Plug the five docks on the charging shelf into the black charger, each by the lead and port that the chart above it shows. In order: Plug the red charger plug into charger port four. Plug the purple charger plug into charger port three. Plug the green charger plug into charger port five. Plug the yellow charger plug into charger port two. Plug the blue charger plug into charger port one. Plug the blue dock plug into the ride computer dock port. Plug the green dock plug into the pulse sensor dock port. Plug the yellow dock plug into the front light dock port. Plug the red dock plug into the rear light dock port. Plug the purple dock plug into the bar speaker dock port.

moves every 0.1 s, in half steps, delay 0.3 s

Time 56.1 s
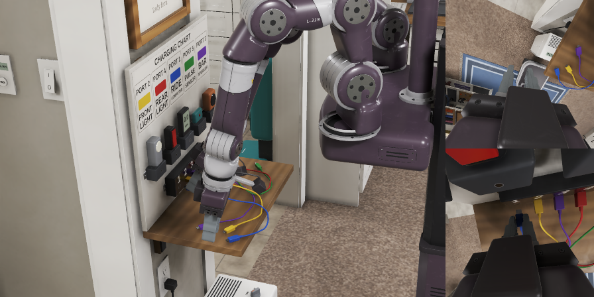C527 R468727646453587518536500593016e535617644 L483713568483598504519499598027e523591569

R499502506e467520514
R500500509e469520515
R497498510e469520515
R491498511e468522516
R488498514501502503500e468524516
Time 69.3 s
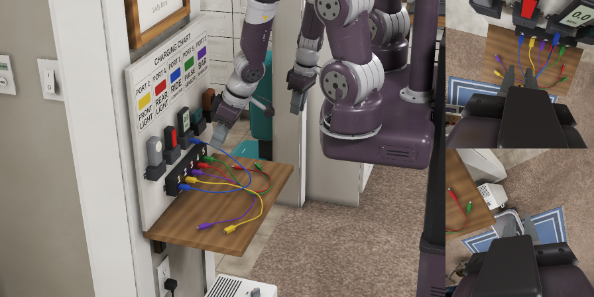C527 R545714728485598510556500583021e573592700 L487693633465593512531499595024e534575604

R461520439514528512500e448536457 L494522398497494494500
R474520449515524513500e434528474 L488516408499494497500e449514489
R477516459516518516500 L485512418500494500500
R468514463519518520500e434532474 L479510415499496502500e450522467
R468518459520520518500 L484514402497496501500
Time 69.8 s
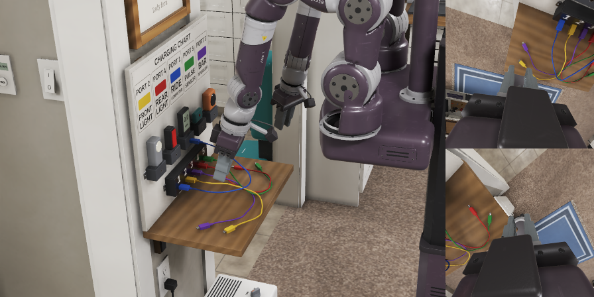C527 R532720713482595524576498565021e567600684 L488701605475597508526499597024e533582589

R463526456519522515500e408550459 L480524390497494498500
R460538452515526511500 L483530392498494496500
R465544457509526508500 L492530404498494496500
R475536467503520502500 L499524424498496496500
R489524480500514500500 L507516451497498498500
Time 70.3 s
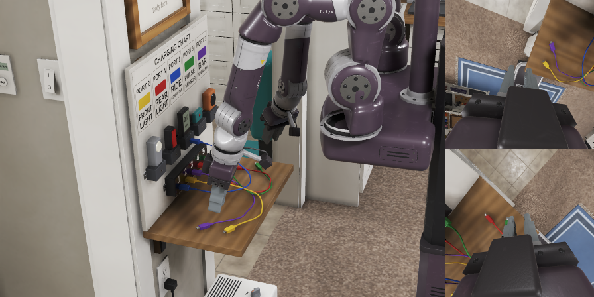C527 R521726703476586545588499548021e552609671 L485709582481598506522498598024e529589576

R500512491 L513508477
hold
hold
hold
R508514498
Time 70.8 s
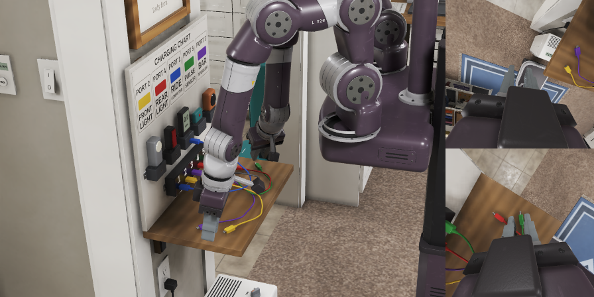C527 R515733696482584551594499535021e545616665 L483713568483598505520499598024e525592570

R509526496500502500500
R509528496
R508526498
R507520499499500502500
R505512498
